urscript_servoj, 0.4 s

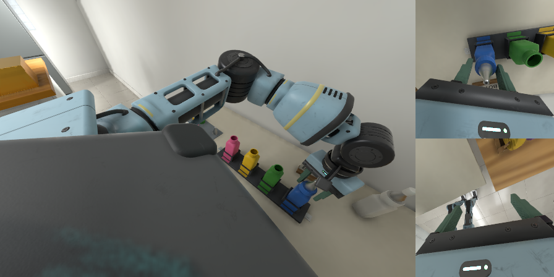R joints 123 80 -86 129 -80 100 -130, 352 -363 251, 0 -1 -100, 0 -100 1, 110. L joints 119 19 -105 91 96 -78 62, 501 60 140, 0 1 -100, 16 99 1, 52. Torso joints 446. Base. Head 58 47. Camera 133 68 560, 36 59 -73, 85 -52 0
servoj([2.1400, 1.3973, -1.5025, 2.2562, -1.3901, 1.7473, -2.2665]) # right
rq_move(0) # right
servoj([2.0707, 0.3265, -1.8313, 1.5881, 1.6768, -1.3584, 1.0750]) # left
rq_move(135) # left
set_torso([0.446])
set_base([0.000, 0.000, 0.0000])
set_head([1.0196, 0.8116])

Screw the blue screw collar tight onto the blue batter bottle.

servoj([2.1387, 1.3976, -1.5035, 2.2562, -1.3911, 1.7462, -2.2670]) # right
servoj([2.0928, 0.3198, -1.8649, 1.5810, 1.7096, -1.3327, 1.7333]) # left
rq_move(172) # left
